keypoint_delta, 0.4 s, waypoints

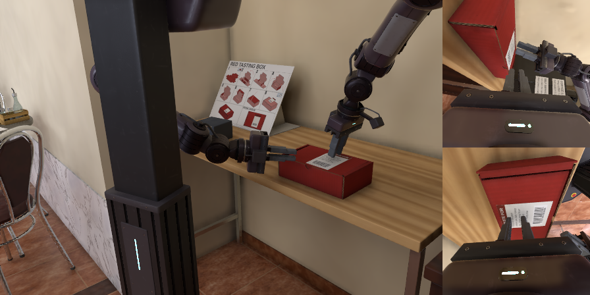R 308 389 1019, -17 95 26, -78 4 -63, 20. L 176 381 987, 99 14 0, 14 -99 0, 9. Base. Camera 481, -2 33 94, 100 6 0

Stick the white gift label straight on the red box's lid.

R462505468499500500499500500 L476492498501494500501503500 B500500500
